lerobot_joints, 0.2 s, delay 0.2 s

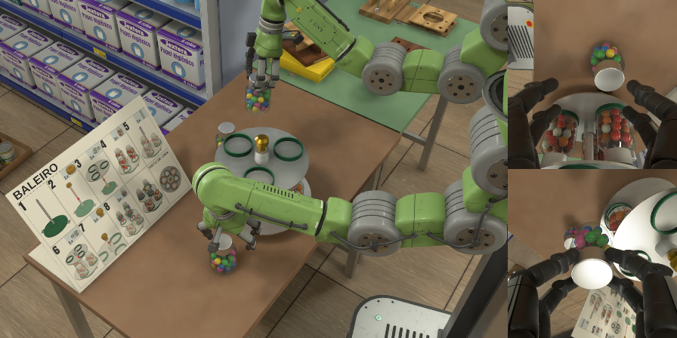R joints 3 17 50 59 116 161 -16, 603 -201 303, 15 11 -98, -56 83 0, 28, tips 19 -22 145, 18 22 146, -18 22 146, -18 -22 146. L joints 6 2 53 47 150 129 -49, 548 173 150, 0 -28 -96, 100 0 0, 79, tips 18 47 147, 18 -48 147, -18 -47 147, -18 47 147. Torso joints 811. Base. Camera 263 888 1197, 21 -65 -73, -95 -31 0
{"right_j1.pos": 3.3, "right_j2.pos": 17.0, "right_j3.pos": 49.6, "right_j4.pos": 59.1, "right_j5.pos": 115.6, "right_j6.pos": 161.2, "right_j7.pos": -15.5, "right_grip.pos": 22, "right_thumb_x.pos": 19.1, "right_thumb_y.pos": -21.8, "right_thumb_z.pos": 145.5, "right_index_x.pos": 18.4, "right_index_y.pos": 22.0, "right_index_z.pos": 146.0, "right_middle_x.pos": -18.4, "right_middle_y.pos": 22.2, "right_middle_z.pos": 145.9, "right_ring_x.pos": -18.4, "right_ring_y.pos": -22.3, "right_ring_z.pos": 145.7, "left_j1.pos": 5.6, "left_j2.pos": 1.6, "left_j3.pos": 53.5, "left_j4.pos": 47.1, "left_j5.pos": 150.0, "left_j6.pos": 129.3, "left_j7.pos": -48.7, "left_grip.pos": 63, "left_thumb_x.pos": 18.3, "left_thumb_y.pos": 47.4, "left_thumb_z.pos": 146.6, "left_index_x.pos": 18.4, "left_index_y.pos": -47.6, "left_index_z.pos": 146.7, "left_middle_x.pos": -18.4, "left_middle_y.pos": -47.4, "left_middle_z.pos": 147.1, "left_ring_x.pos": -18.4, "left_ring_y.pos": 47.0, "left_ring_z.pos": 146.8, "t1.pos": 810.8, "forward.pos": 0.0, "left.pos": 0.0, "turn_left.pos": 0.0}

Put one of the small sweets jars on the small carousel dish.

{"right_j1.pos": -8.5, "right_j2.pos": 23.3, "right_j3.pos": 41.9, "right_j4.pos": 62.2, "right_j5.pos": 109.4, "right_j6.pos": 163.2, "right_j7.pos": 3.9, "right_grip.pos": 10, "right_thumb_x.pos": 18.7, "right_thumb_y.pos": -7.9, "right_thumb_z.pos": 140.4, "right_index_x.pos": 18.4, "right_index_y.pos": 0.6, "right_index_z.pos": 137.6, "right_middle_x.pos": -18.4, "right_middle_y.pos": 0.9, "right_middle_z.pos": 137.5, "right_ring_x.pos": -18.4, "right_ring_y.pos": 0.3, "right_ring_z.pos": 137.1, "left_j1.pos": 5.6, "left_j2.pos": 1.3, "left_j3.pos": 53.7, "left_j4.pos": 47.3, "left_j5.pos": 149.9, "left_j6.pos": 129.4, "left_j7.pos": -48.7, "left_grip.pos": 63, "left_thumb_x.pos": 18.4, "left_thumb_y.pos": 48.1, "left_thumb_z.pos": 147.3, "left_index_x.pos": 18.4, "left_index_y.pos": -47.6, "left_index_z.pos": 147.0, "left_middle_x.pos": -18.4, "left_middle_y.pos": -47.4, "left_middle_z.pos": 147.0, "left_ring_x.pos": -18.4, "left_ring_y.pos": 47.3, "left_ring_z.pos": 146.8, "t1.pos": 810.8, "forward.pos": 0.0, "left.pos": 0.0, "turn_left.pos": 0.0}
